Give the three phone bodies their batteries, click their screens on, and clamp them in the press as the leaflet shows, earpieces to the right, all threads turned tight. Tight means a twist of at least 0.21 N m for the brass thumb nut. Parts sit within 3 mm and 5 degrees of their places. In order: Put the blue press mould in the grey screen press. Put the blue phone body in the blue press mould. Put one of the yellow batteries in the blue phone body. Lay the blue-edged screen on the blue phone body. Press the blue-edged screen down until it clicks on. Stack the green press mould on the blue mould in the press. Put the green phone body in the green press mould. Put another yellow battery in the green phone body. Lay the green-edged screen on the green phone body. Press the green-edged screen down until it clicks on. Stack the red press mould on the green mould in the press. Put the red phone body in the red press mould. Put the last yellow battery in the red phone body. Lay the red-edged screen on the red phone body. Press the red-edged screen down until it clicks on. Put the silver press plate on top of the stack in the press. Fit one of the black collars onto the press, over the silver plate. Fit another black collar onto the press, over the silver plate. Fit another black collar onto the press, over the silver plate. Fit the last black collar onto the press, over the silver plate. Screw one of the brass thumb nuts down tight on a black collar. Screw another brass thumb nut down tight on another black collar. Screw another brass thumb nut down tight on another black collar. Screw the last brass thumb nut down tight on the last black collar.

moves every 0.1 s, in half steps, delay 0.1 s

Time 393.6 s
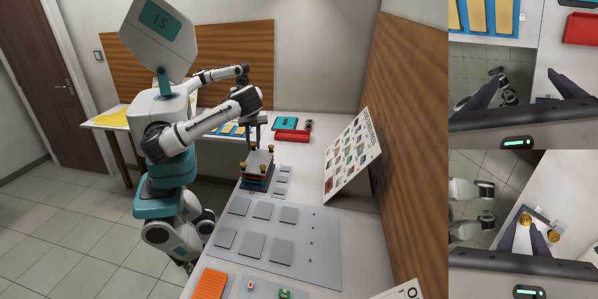C530 R522650507500600501600500506033e511565434 L516637566500600500599500487122e458588611

R503502538
R501500537
R496500526
R490500506
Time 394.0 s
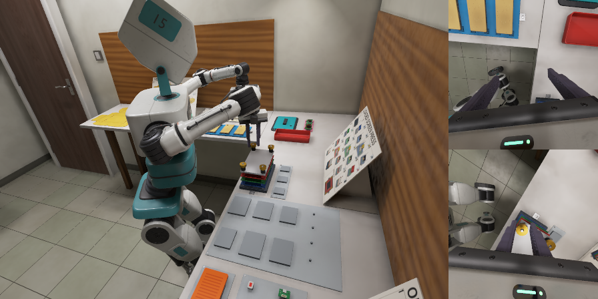C530 R522650513499600500600501506033e510568442 L516637566500600500599500487122e458588611

R488500483
R492498467
R494500459
R494500459e504486468
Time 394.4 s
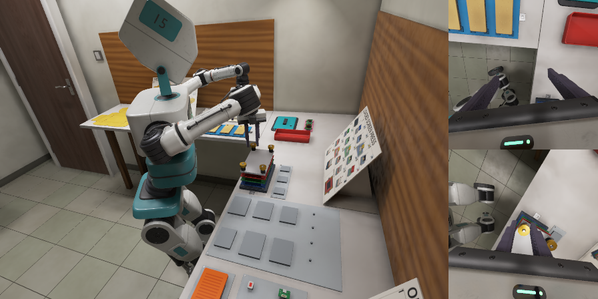C530 R521650512501600501600499506034e511566439 L516637566500600500599500487122e458588611

R500500473
R508500494
R513502515
R507502531
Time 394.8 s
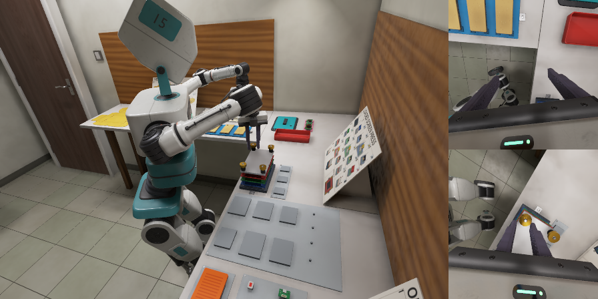C530 R522650507500600501600500506033e511565434 L516637566500600500599500487122e458587611

R498500524
R495500511
R496500501
hold
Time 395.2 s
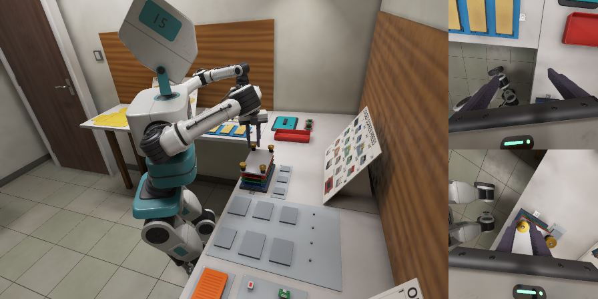C530 R522650511500600500600500506033e511566439 L516637566500600500599500487122e458587611

hold
R500500500500500500481
hold
hold
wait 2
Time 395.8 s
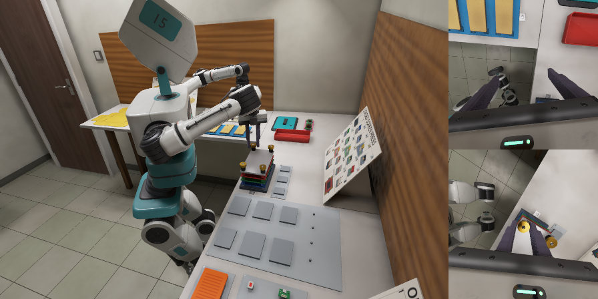C530 R522650511500600500600500506029e511566438 L516637566500600500599500487122e458587611

R498500500
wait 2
R498500500500536500500
R498500500500574500500
R498500500500588500500
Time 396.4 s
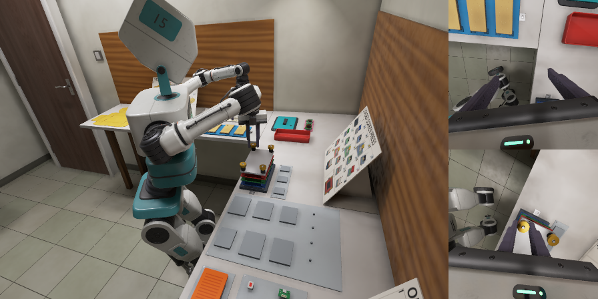C530 R522650511500600500599500488029e511565439 L516637566500600500599500487122e458587611

R498500500500590500500
R500500502500588500500
R500500502500586500500e487478509
R502500500500588500500
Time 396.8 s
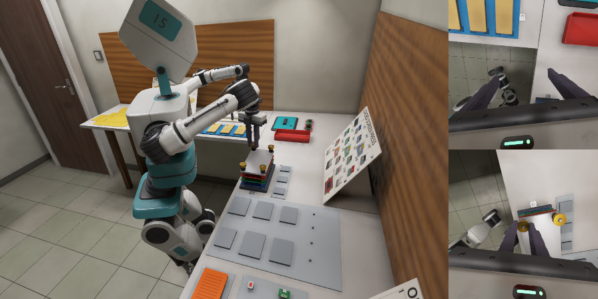C530 R522650511500600500571500430027e509562440 L516637566500600500599500487122e458587611

R502500500500590500500
R500500500500590500500
R500500498500584498500
R500500498500554500500
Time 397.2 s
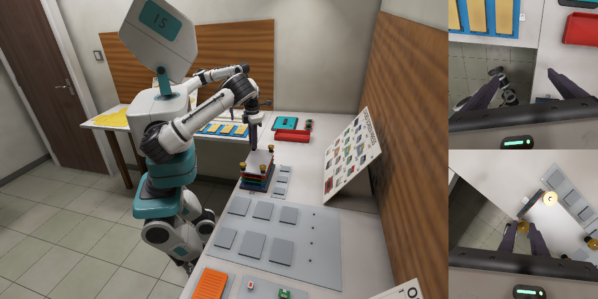C530 R522650511500600501514501401029e506558442 L516637566500600500599500487122e458587611

hold
R502500499498504500500
hold
hold
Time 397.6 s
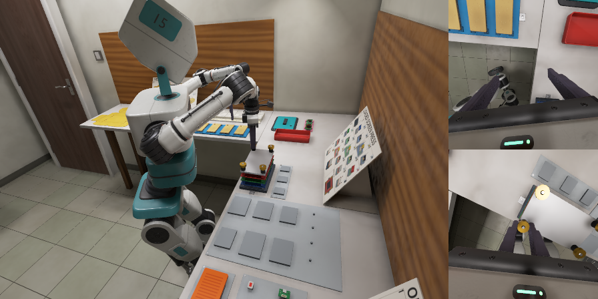C530 R522650511500600500497500400027e505556443 L516637566500600500599500487122e458587611

R502500499500534500500
R502500499500564500500
R500500498500552500500
hold
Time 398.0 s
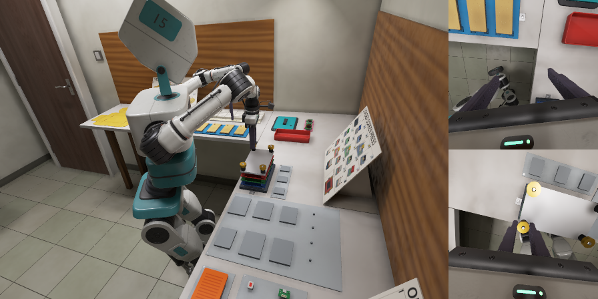C530 R522650511500600501471501404029e504555443 L516637566500600500599500487122e458587611

hold
R499498498498504500500
hold
hold
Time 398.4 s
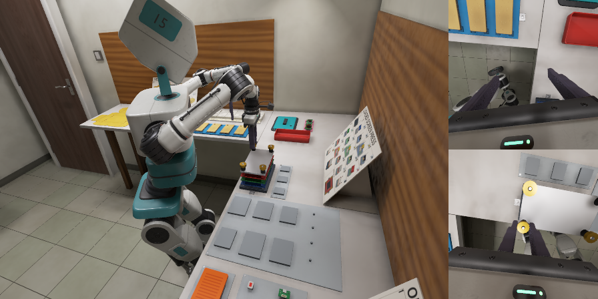C530 R522650511500600500466500406028e504554444 L516637566500600500599500487122e458587611

R499498498500538500500
R499498498500574500500e493492504
R501500496500588500500
R499500498500584502500e498498501
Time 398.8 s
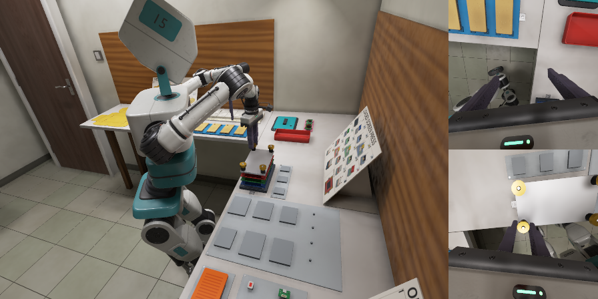C530 R522650511501600501443501418029e503553444 L516637566500600500599500487122e458588611

R499500498500552502500
R498500500500518500514
R498500500500504500500
hold
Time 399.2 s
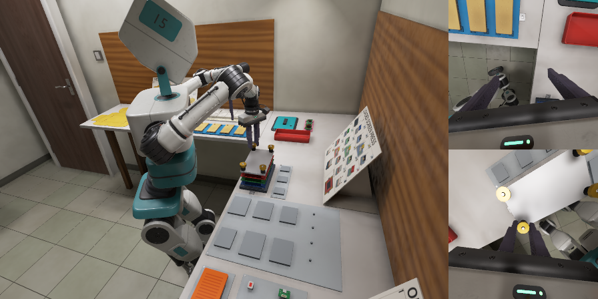C530 R522650511501600500416501446029e502553445 L516637566500600500599500487122e458588611

hold
R500496500
R500474500
R499450498
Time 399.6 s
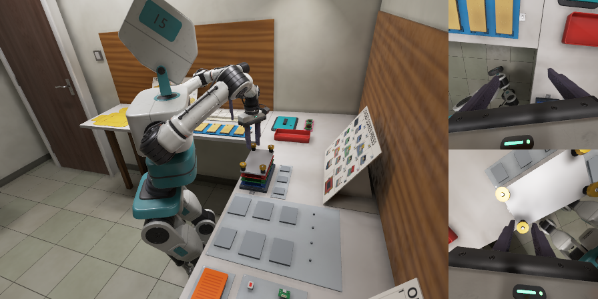C530 R522649511500600500415500447042e502552444 L516637566500600500599500487122e458588611

R499446485500494500500
R500458467500486500500
R500476442500478500500
R501490422498470500500
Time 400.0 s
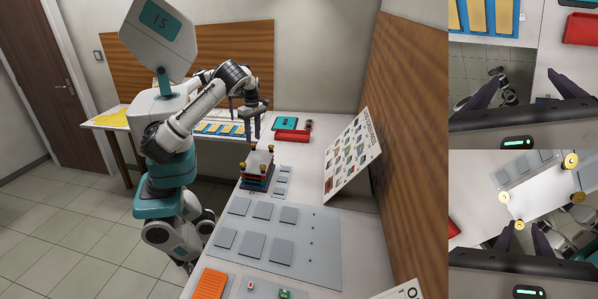C530 R522640508500600501418501443042e501547439 L516637566500600500599500487122e458588611

R502496410498466501500
R501496405500462502500
R501496403500462500500
R501496403498462500500
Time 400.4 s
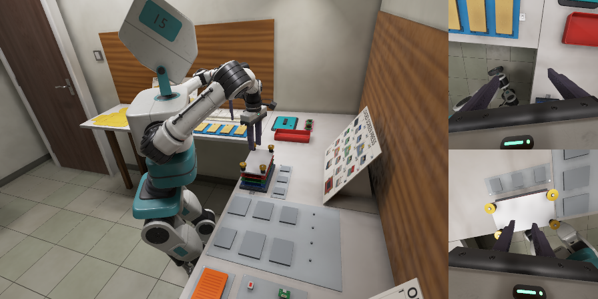C530 R522638489500600501435501424042e502545421 L516637566500600500599500487122e458588611

R499496405498462501500
R499496405498464501500
R501496403498464500500
R501496405498464500500
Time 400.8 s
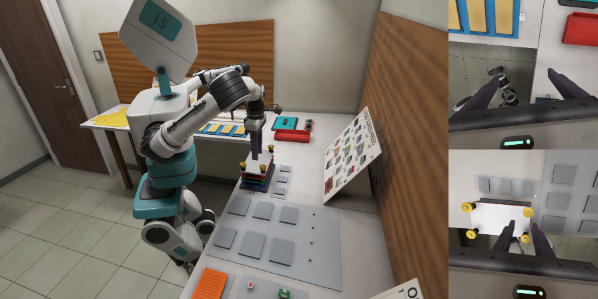C530 R522637465501600501462501407042e499546400 L516637566500600500599500487122e458588611

R500496407498464501500
R501496412500464502500
R499498428500472502500
R498498448498480500500
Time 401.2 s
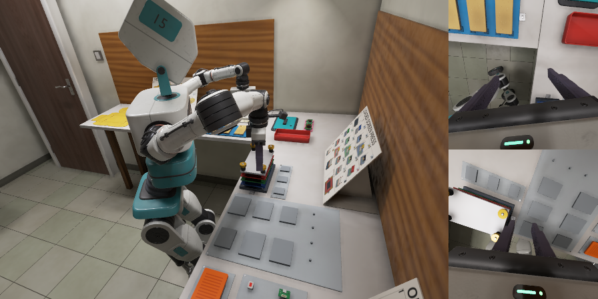C530 R522636446500600501488501401042e493551380 L516637566500600500599500487122e458588611

R500498473498490500500
hold
hold
hold
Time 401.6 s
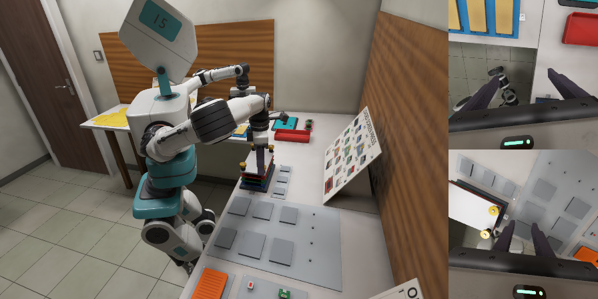C530 R522636441500600501495501400042e490554374 L516637566500600500599500487122e458588611

hold
hold
hold
hold
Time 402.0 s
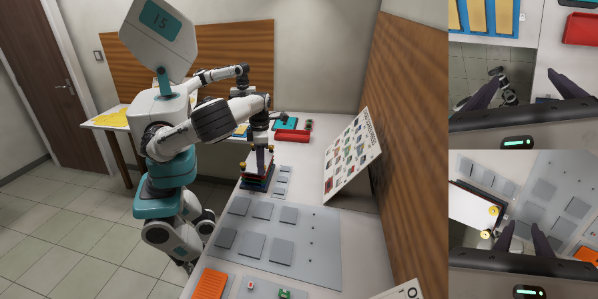C530 R522636441500600501495501400042e490553374 L516637566500600500599500487122e458588611

hold
hold
hold
hold
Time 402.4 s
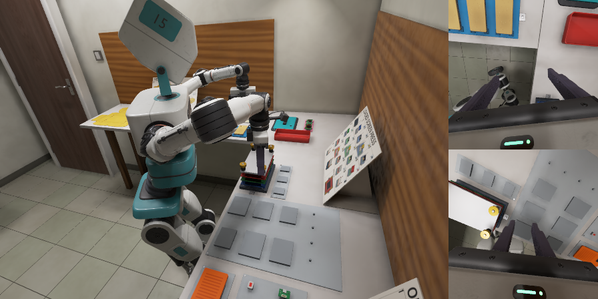C530 R522636441500600501495501400042e490553374 L516637566500600500599500487122e458588611

done
